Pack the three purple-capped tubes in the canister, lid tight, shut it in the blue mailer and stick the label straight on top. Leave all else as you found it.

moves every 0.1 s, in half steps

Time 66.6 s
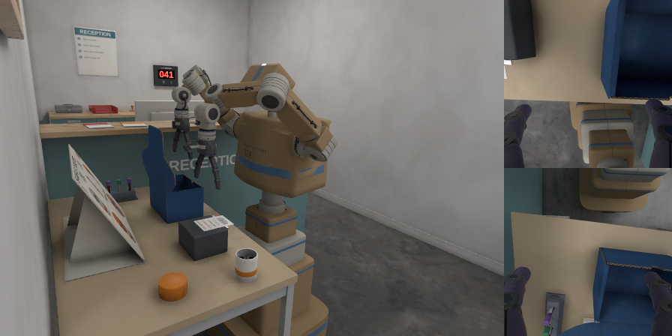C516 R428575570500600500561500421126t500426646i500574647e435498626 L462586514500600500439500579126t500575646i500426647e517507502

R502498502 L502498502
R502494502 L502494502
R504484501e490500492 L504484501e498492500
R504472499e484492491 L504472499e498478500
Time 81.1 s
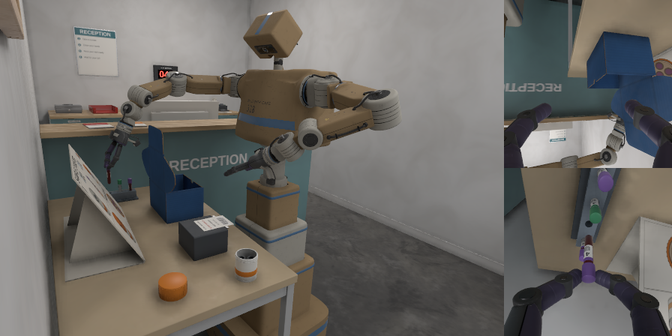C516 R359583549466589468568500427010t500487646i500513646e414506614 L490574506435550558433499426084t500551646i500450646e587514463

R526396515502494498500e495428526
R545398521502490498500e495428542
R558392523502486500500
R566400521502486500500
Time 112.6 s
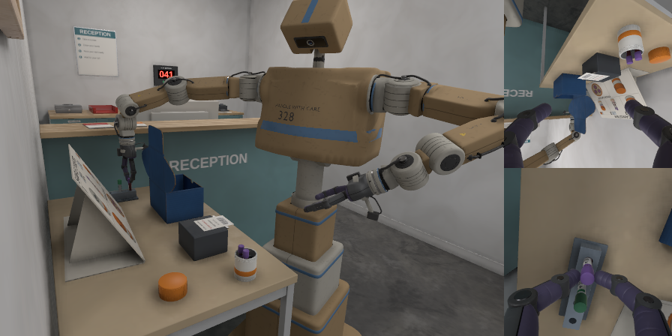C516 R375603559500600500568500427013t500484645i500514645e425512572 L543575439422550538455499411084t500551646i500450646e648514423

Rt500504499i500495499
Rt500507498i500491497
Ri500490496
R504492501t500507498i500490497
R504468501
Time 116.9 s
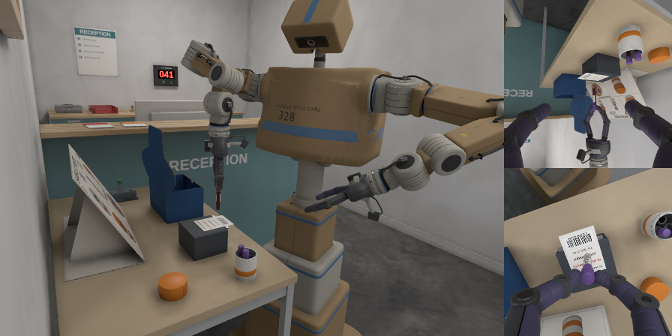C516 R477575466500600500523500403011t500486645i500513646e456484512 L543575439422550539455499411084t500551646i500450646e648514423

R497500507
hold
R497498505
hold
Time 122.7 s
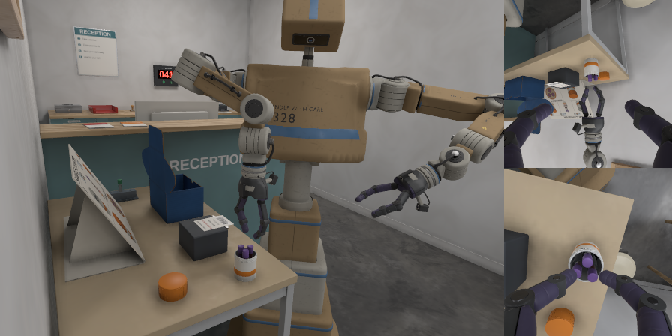C516 R501593431500600500569500427025t500479646i500521647e461496456 L577575437413550495505499400084t500551646i500450646e676514475

R457504482500454500500t500476500i500524500 L448524497
R434506469500432500500t500471500i500530500e479486506 L421540492
R425508465500418500500e479488506 L408546489
R420510462500408500500e473504506 L400550490
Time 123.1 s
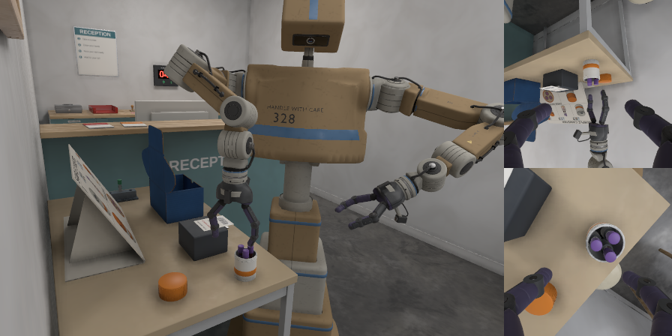C516 R488595424500600500595500469084t500449646i500550647e457494457 L561584435413550496505500400084t500551646i500450646e668521464

R423512465500404500500e470520504 L398550491
R424514467498404500500e468528505 L398552491
R426512467498404500500e474530503 L399552489
R428514470498406500500e480528502 L399552489
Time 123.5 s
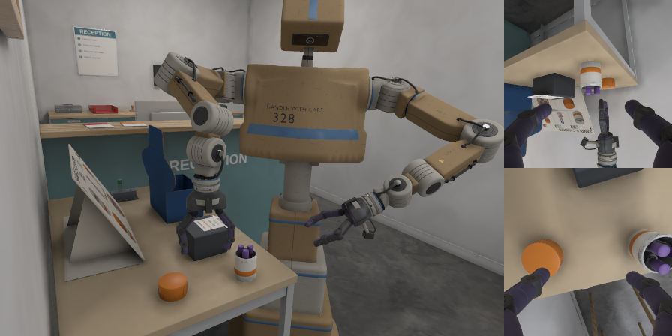C516 R473598417501600500594499535087t500448646i500552647e450499459 L540595433413550496505500400084t500551646i500450646e651532453

R431514472498406500500e492530500 L399552489
R435514473498406500500e498530498 L401550488500498498500e399544478
R440514476498412502500e504532497 L408548489e403546484
R452514484498426502500e505532497 L425544493e418542491
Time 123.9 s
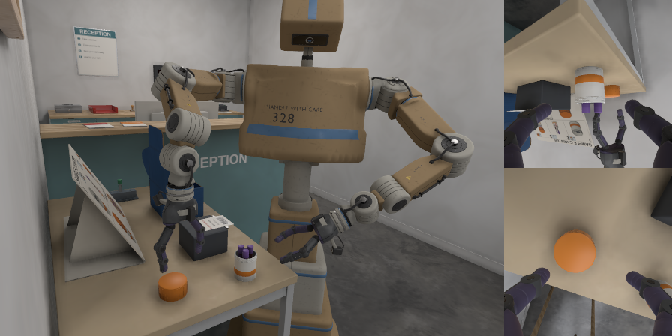C516 R459602411500600500555500584088t500448646i500552647e448504459 L520606431413550496505500400084t500551646i500450646e630541449

R465504487498444500500e509522496 L443524494e436522497
R483502495498470500500 L471512498
hold
L502498502
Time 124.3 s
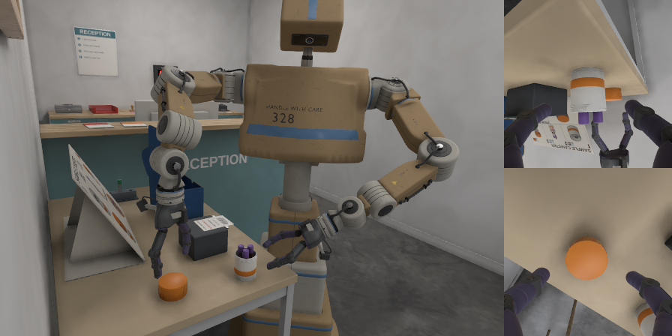C516 R456603410501600500538500593088t500448646i500552647e448507459 L515608430414550495505500400084t500551646i500450646e622544449

R503496504500500502500
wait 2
R501496504
hold
R503496504 L502496502
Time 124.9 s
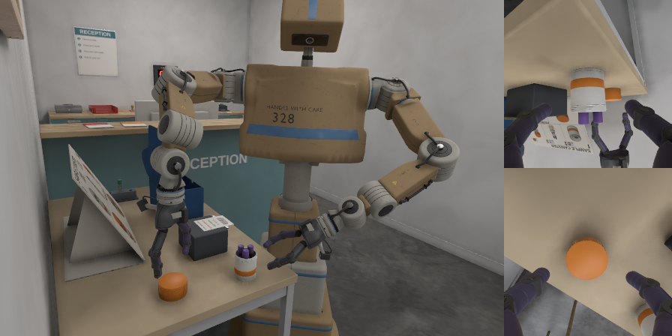C516 R456602410500600500538500593088t500448646i500552647e448506459 L515608430414550495505500400084t500551646i500450646e622544449

R505496503 L506498501
hold
hold
hold
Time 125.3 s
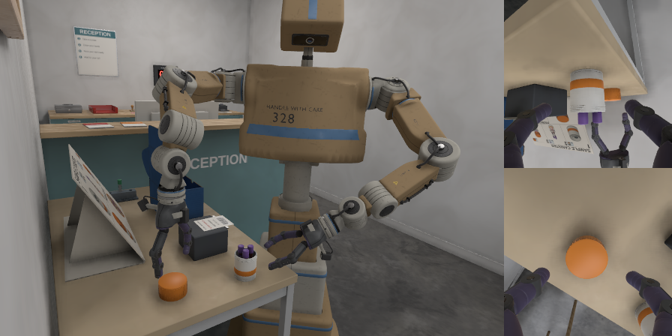C516 R456602410500600500538500593088t500448646i500552647e449506459 L515608430414550495505500400084t500551646i500450646e623544449

R501510504 L484504501e483514497
R500524502 L467514501500500502500e465520499
R498536500 L458520503
R498536498 L459518500
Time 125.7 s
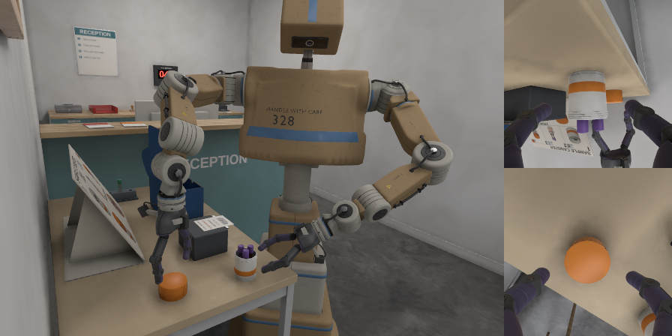C516 R456607409500600500538500593088t500448646i500552647e450510458 L510611430413550496505500400084t500551646i500450646e617547449

R498538502 L461520500
R500532502 L465518501
R501528504 L467516501
R501522504 L473514499
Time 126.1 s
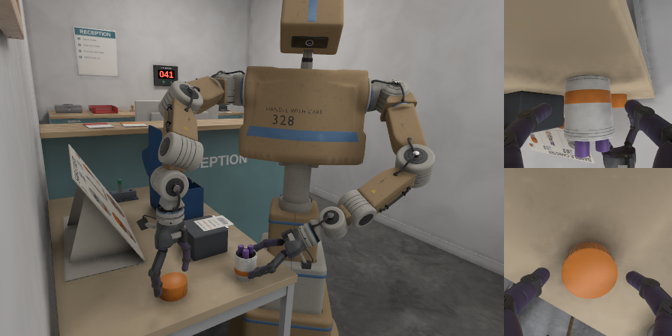C516 R456615409500600500538500593088t500448646i500552647e453516458 L502615429413550496505500400084t500551646i500450646e608550451

R501512504 L484508501
hold
hold
hold
hold
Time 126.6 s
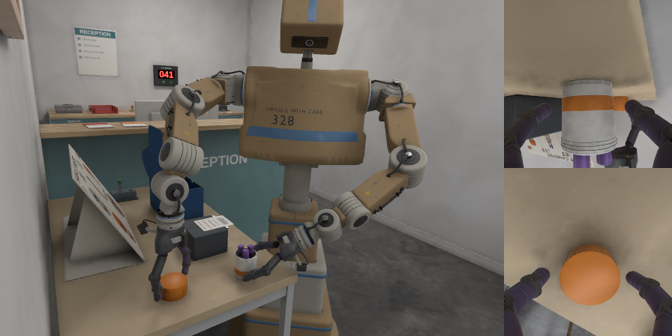C516 R456617409500600500538500593088t500448646i500552647e454518458 L500617429413550495505500400084t500551646i500450646e605551452

Rt500508500i500495500 Lt500494500i500506500
Rt500514500i500489500 Lt500488500i500512500
Ri500489500 Li500512500
Ri500488500 Lt500493500i500512500
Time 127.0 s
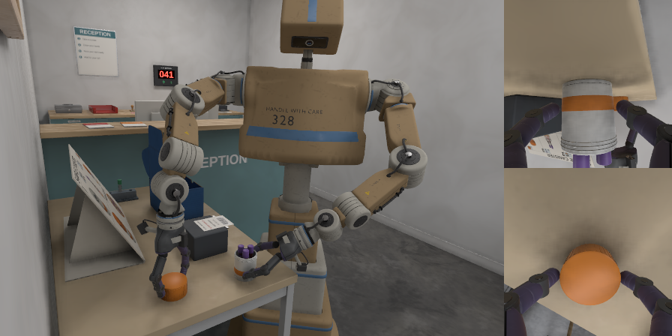C516 R456617409500600500538500593065t500461646i500542647e454518458 L500617429413550495505500400062t500540646i500461646e605551452

Ri500495500 Lt500497500i500505500
Rt500499500i500499500 Lt500496500i500505500
Rt500509499i500487498 Lt500495500i500504500
Rt500519496i500473494 Lt500495500
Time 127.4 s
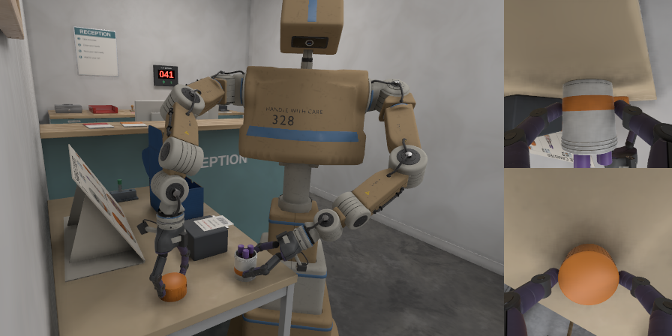C516 R456616409500600500538500593061t500461646i500539647e454518458 L500617429413550495505500400054t500536646i500465647e605551452

Rt500526494i500464490 Lt500492499i500513498
Rt500524494 Lt500483496i500526493
R503492505t500525494i500464490 Lt500478494i500534489
R503470505t500523495i500466491 Lt500481495i500529491
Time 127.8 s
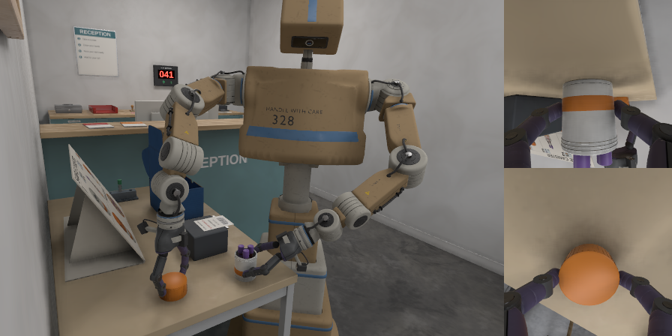C516 R456616409500600500538500593059t500463646i500539646e454518458 L500617429413550495505500400051t500534646i500467646e605551452

R502446512500494500500t500522495i500468492 Li500528492
R506434540500470500500t500521495i500469492e444446516 Lt500484496i500525493
R514434568500444500500t500520496i500470493e425442530 Lt500485497i500523494
R525442591500420500500i500471493e429440533 Lt500486497i500521495
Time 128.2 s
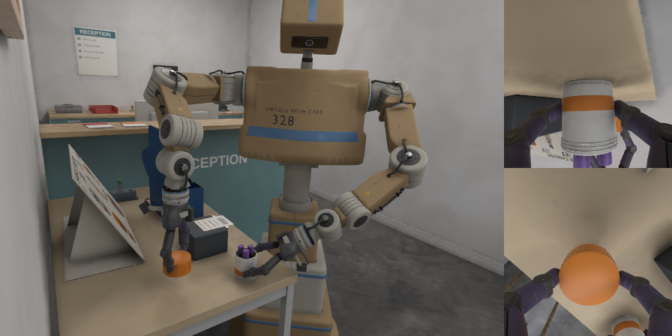C516 R457605415500600499519501598059t500463646i500539646e442507462 L500617429413550495505500400051t500534646i500467646e605551452

R533452597502406500500t500519496 Lt500487497
R542454591502398500500 Li500520495
R548456582502392500500 L502498502
R555458566502392500500
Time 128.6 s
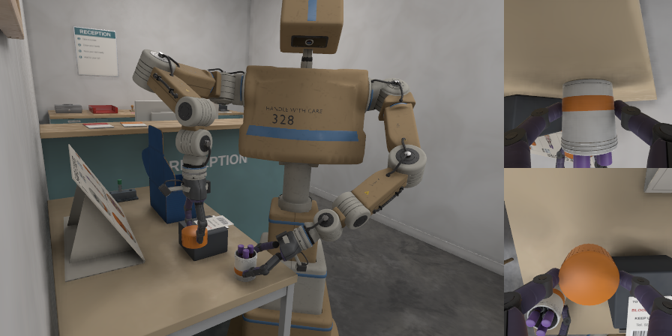C516 R466595435500600498444502583059t500463646i500539646e433496467 L500617429413550495505500400051t500535646i500467646e605551452

R560462553504390501500
R567466535502392502500
R569472518502394500500e553468481
R574478503502392500500
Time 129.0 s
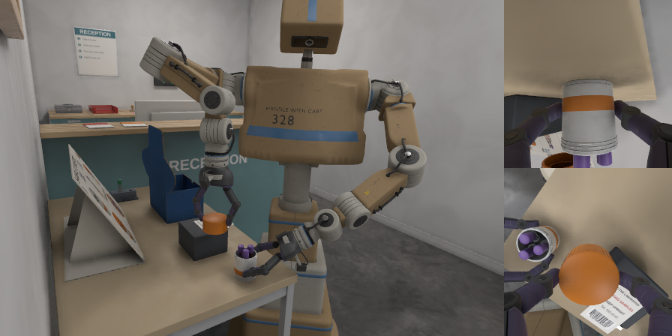C516 R478589440500600499405501530059t500463646i500539646e440489465 L500617429413550495505500400051t500535646i500467646e605551452

R577486488502392500500
R578498471500396500500
R573510460500400500500
R563516458500414500500
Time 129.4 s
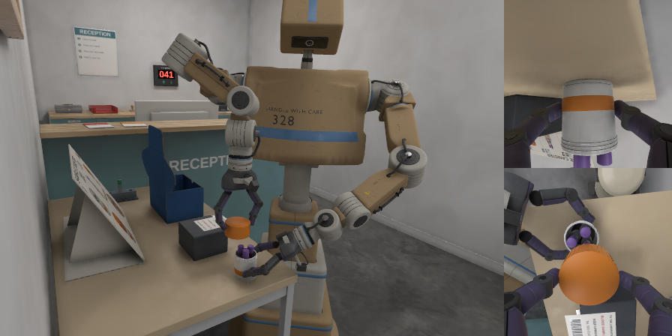C516 R495590433500600501413500450059t500463646i500539646e456487460 L500617429413550495505500400051t500535646i500467646e605551452

R546514466498438498500
R523508483498468498500
hold
R500498502
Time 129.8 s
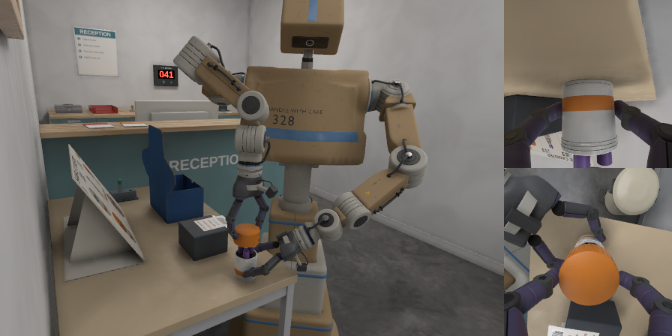C516 R499592430500600500425500433059t500463646i500539646e463489457 L500617429413550495505500400051t500535646i500467646e605551452

hold
R500500502
R500518502
R500536502
R500540502
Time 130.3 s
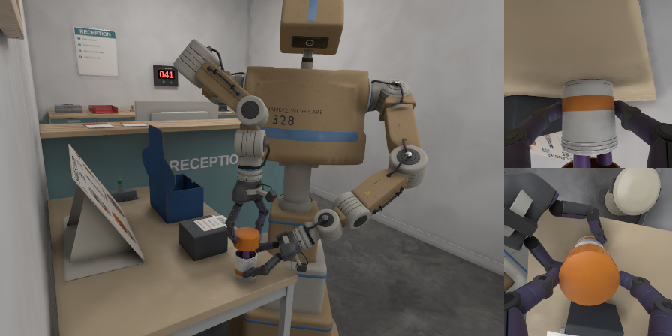C516 R499595429500600500425500434059t500463646i500539646e464492457 L500617429413550495505500400051t500535646i500467646e605551452

R500534502
R500526502
R500522502
R500510502498508500500
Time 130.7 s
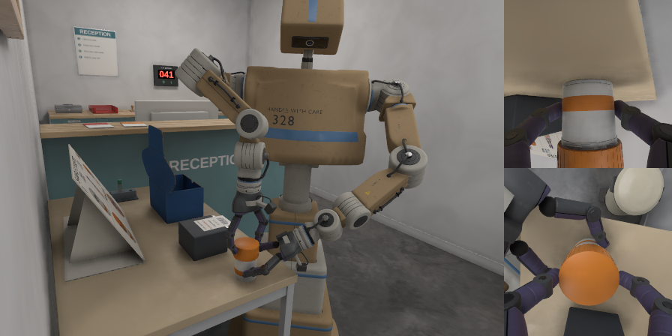C516 R499602429500600500425500434059t500463646i500539646e465496456 L500617429413550495505500400051t500535646i500467646e605551452

R500502502498520500500
R500498502500544500500
R500498502500570500500
R500498502500594500500
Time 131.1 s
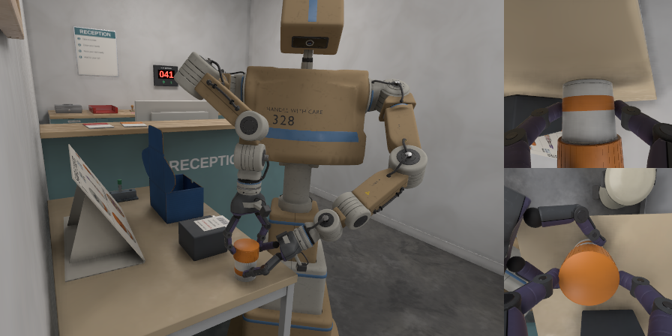C516 R499602429500600500409500458059t500463646i500539646e464499456 L500617429413550495505500400051t500535646i500467646e605551452

R501500504500606500500
R501500504500612500500
R501498504500614500500
R500500502500614500500e496520501
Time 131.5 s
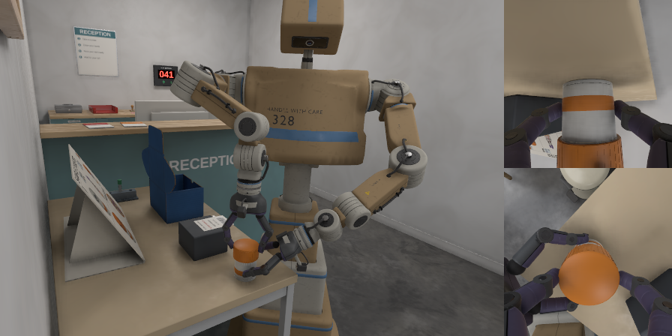C516 R499602429501600500406501533059t500463646i500539646e461504456 L500617429413550496505500400051t500535646i500467646e605551452

R500500502500616500500
R503498504500614500500
R503498504500616500500
R500500502500616500500
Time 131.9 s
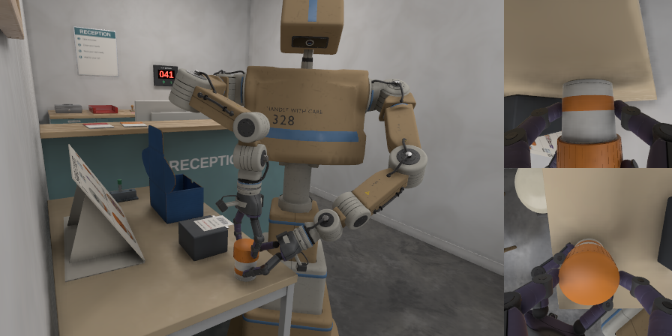C516 R499602429500600499460501592059t500463646i500539646e459508456 L500617429413550495505500400051t500535646i500466646e605551452

R500500502500614500500e504508499
R503498504502612500500
R503498504502616500500e504500501
R501500504500614500500e506496499
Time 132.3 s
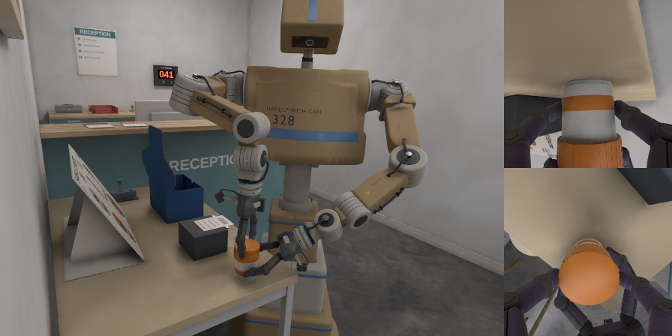C516 R499603429500600500529500596059t500463646i500539646e459510456 L500617429413550495505500400051t500535646i500466646e605551452

R501500504500614500500
R502498502500616498500i500472494e504504497
R502500502500614498500e502504500
R502498502500614498500e502500500
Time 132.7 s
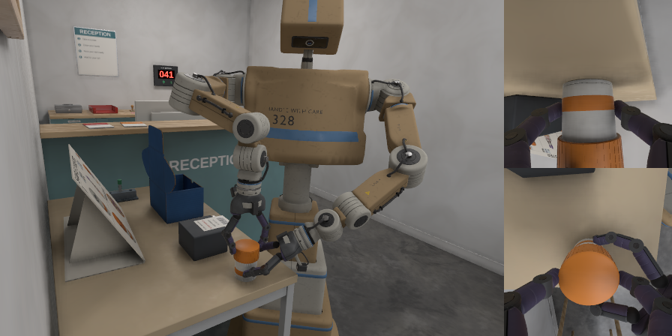C516 R499603429500600499593500537059t500463646i500539646e459509456 L500617429413550495505500400051t500535646i500467646e605551452

R501498504502616498500e502504498
R500500502502616498500e505498497
R502498502500616500500
R502498502500616500500e502504502
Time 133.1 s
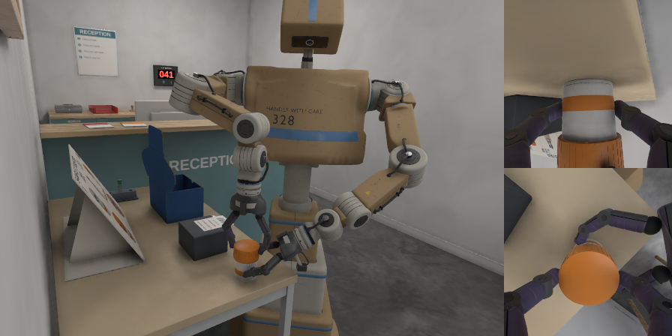C516 R499603429500600500590500457059t500463646i500539646e459509456 L500617429413550495505500400051t500535646i500467646e605551452

R501500504500614498500e502504498
R500498502500616498500e500496500
R500498502500612498500
R500498502500594500500
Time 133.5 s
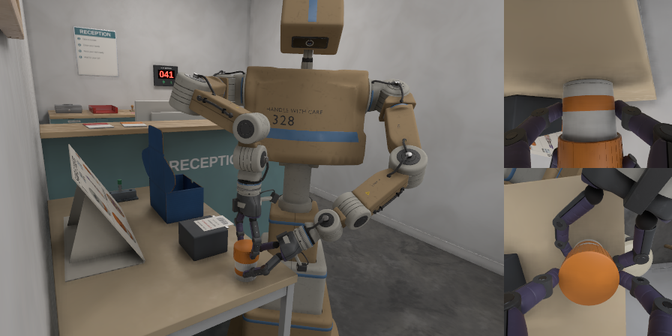C516 R499603429500600500533500406059t500463646i500539646e459510456 L500617429413550495505500400051t500535646i500467646e605551452

R500498502500570500500
R500498502498540500500 Lt500485497i500521495
hold
hold
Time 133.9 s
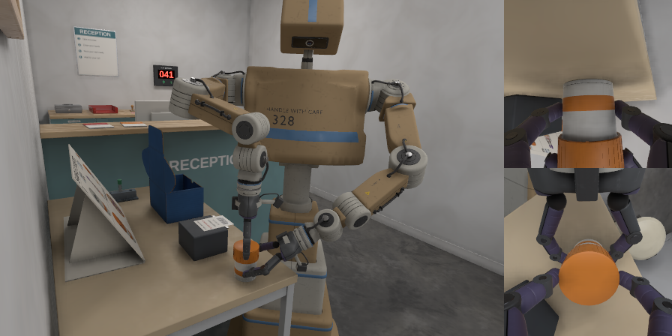C516 R499603429500600500500500400059t500463646i500539646e458512456 L500617429413550495505500400051t500535646i500467646e605551452

hold
Rt500510499i500485498
Rt500501500i500499500
Rt500498500i500502500
Rt500496500i500504500
Rt500494500i500506500
Rt500494500i500505500
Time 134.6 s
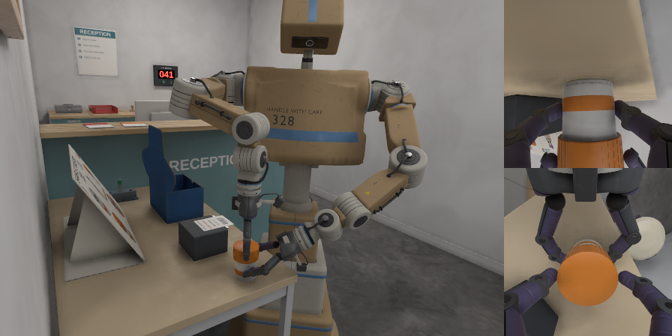C516 R499603429500600499500499400070t500457646i500544647e458512456 L500617429413550495505500400051t500535646i500467646e605551452

R501498504t500496500i500502500
Rt500499500
R500498502500484500500
R500498502500456500500
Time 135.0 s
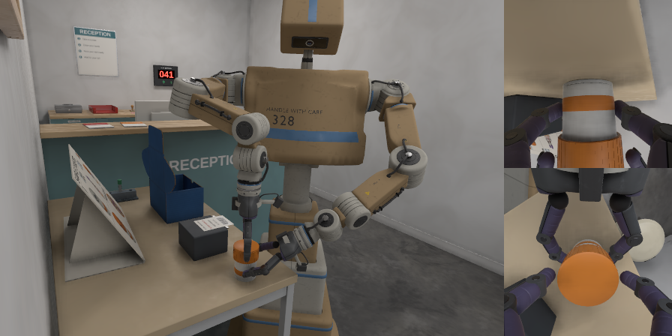C516 R499603429500600499508499400074t500454646i500545647e458512456 L500617429413550495505500400051t500535646i500467646e605551452

R502496502500426500500e511482496
R501496504500404500500
R500496502500394500500
R500498502500388500500
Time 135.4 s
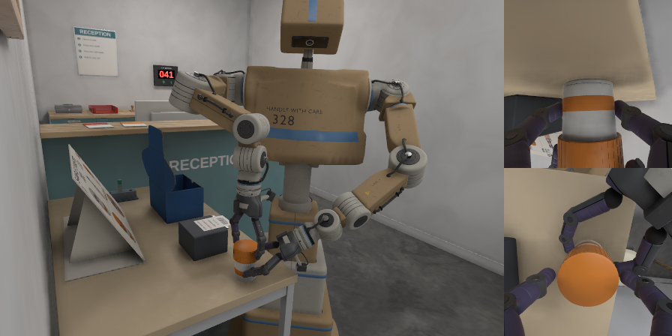C516 R499603429500600500568500427074t500454646i500545647e459508456 L500617429413550495505500400051t500535646i500467646e605551452

R500496502500386500500e513472495
R501496504500386500500
R500496502500390500500
R500498502500388500500
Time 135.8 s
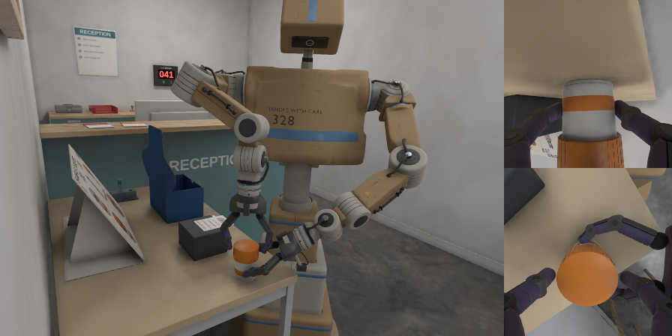C516 R499603429500600500600500497074t500455646i500545647e461503455 L500617429413550495505500400051t500535646i500467646e605551452

R500496502498390500500
R503496504498386500500
R501496504500388500500
R500498502500388502500e508494498
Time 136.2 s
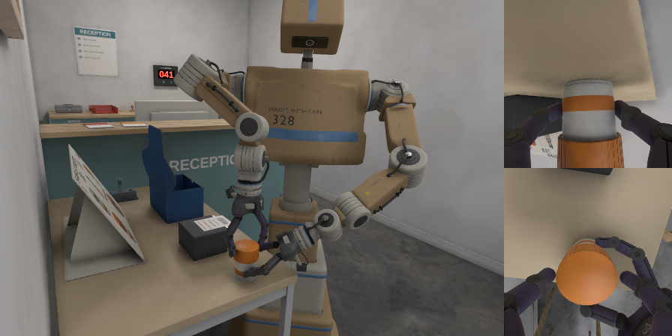C516 R499603429500600500572500569074t500455646i500545647e464499455 L500617429413550495505500400051t500535646i500467646e605551452

R500496502500386500500
R501498504500386500500e502502500
R500498502498388500500
R500498502498390500500e502506500
